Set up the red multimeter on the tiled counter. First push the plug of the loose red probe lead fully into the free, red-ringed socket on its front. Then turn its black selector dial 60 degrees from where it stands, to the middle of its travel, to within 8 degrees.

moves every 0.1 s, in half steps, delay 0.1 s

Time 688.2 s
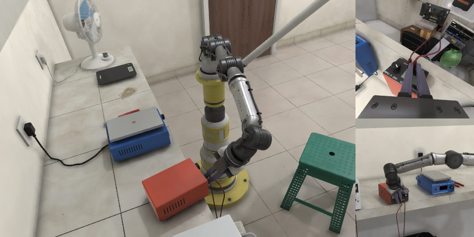C539 R503674377445582515544544422009e532612440

R479528494
hold
hold
hold
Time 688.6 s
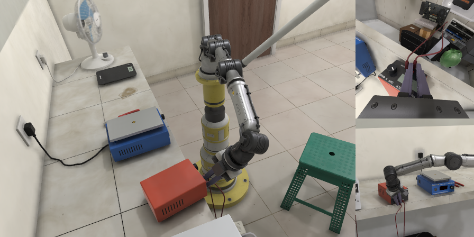C539 R501678377445582514544544422009e531614440

hold
hold
hold
hold
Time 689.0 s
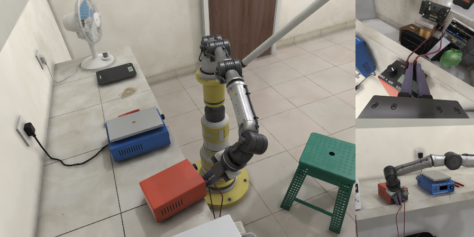C539 R500678377445582514544543422008e531614440

hold
hold
hold
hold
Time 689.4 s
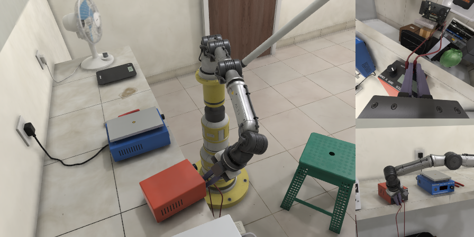C539 R500678377445582514544543422008e531614440

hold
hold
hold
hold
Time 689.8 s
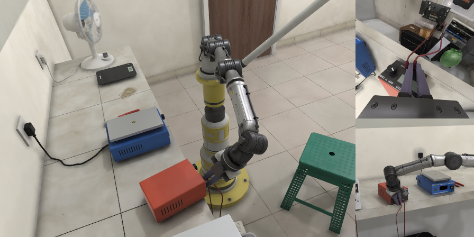C539 R500678377445582514544543422008e531614440

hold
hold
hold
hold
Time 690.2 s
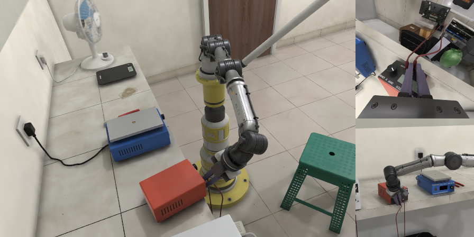C539 R500678377445582514544543422008e531614440

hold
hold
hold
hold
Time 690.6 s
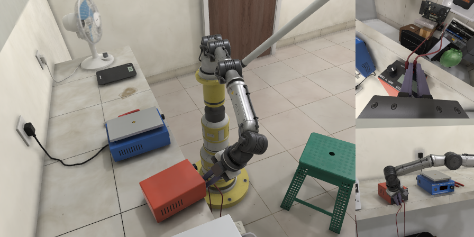C539 R500678377445582514544543422008e531614440

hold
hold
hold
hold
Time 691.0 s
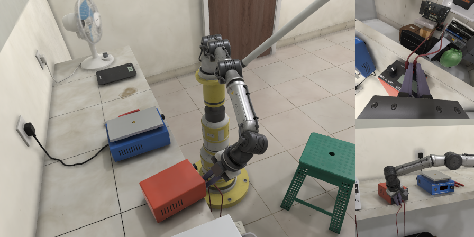C539 R500678377445582514544543422008e531614440

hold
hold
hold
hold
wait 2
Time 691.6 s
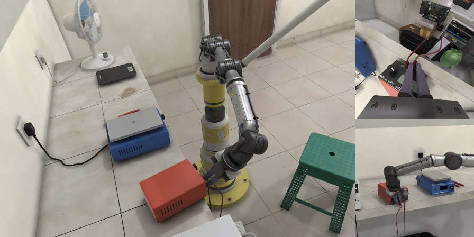C539 R500678377445582514544543422008e531614440

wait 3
R498500499
R506500499
R515496504
R526486509500498500500
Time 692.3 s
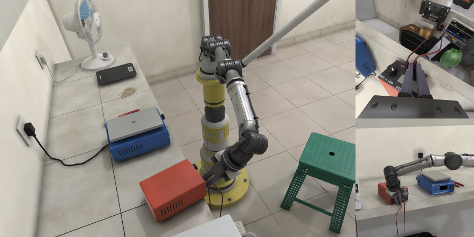C539 R501678377445582514544543422008e531614440

R529478511
R518478513
R506484512
R501492508
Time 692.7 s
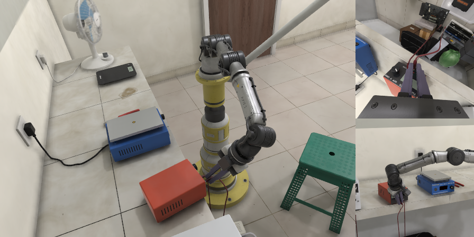C539 R505674379444582513545543422008e534607442

R498498506
hold
hold
hold
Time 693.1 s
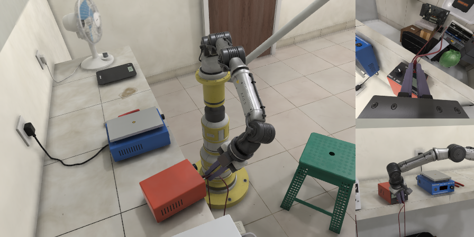C539 R505673381445582514545543422008e534604443

hold
hold
hold
hold
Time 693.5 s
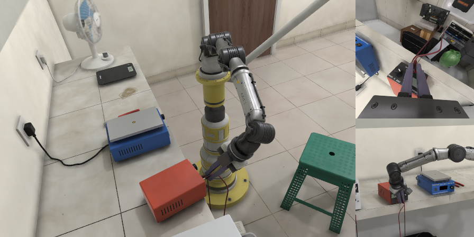C539 R505673381445582514545543422008e534604443

hold
hold
hold
hold
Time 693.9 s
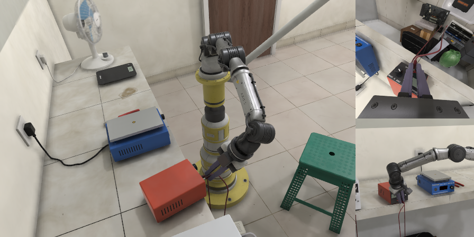C539 R505673381445582514545543422008e534604443

hold
hold
hold
hold
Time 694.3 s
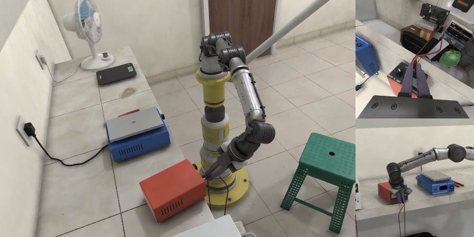C539 R505673381445582514545543422008e534604443

hold
hold
R495500496500502497500
R489500494499504492500
R486502492498504489500
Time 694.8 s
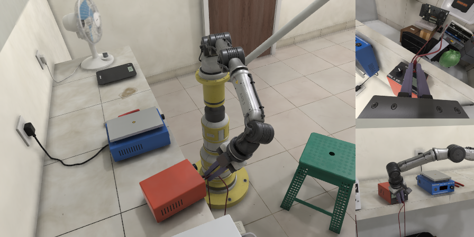C539 R505673380446583514545542421008e533605442

R484504491497504490500
R486504492
R488502493500500497500
R491502496
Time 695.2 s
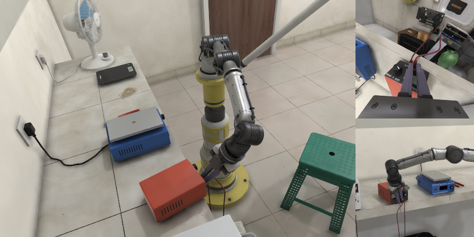C539 R501674378451586514546539420008e529607441

R492502497500500500500
R492506497
R493508500
R492510501
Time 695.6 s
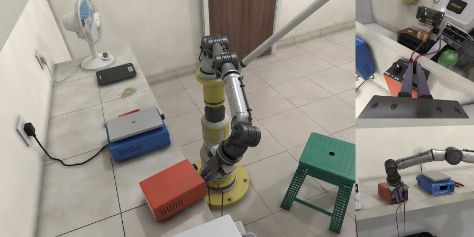C539 R500674377452586514546539420008e528608441

R490514500
R487516500
R486520499
hold
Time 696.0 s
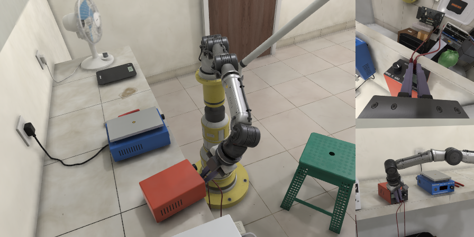C539 R500674378452586514546539420008e528609441

hold
hold
hold
hold
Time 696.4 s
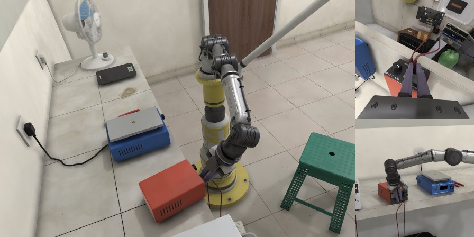C539 R499674377452586514545539420008e528609440

hold
hold
R493512500
R497506500
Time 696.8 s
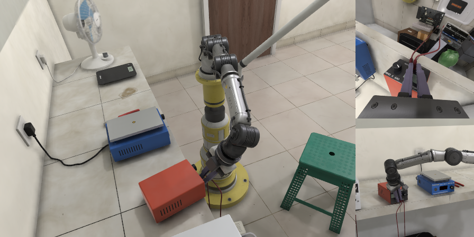C539 R499674377452586514545539420008e528609440

R502502501
R504500501
R504498501
hold
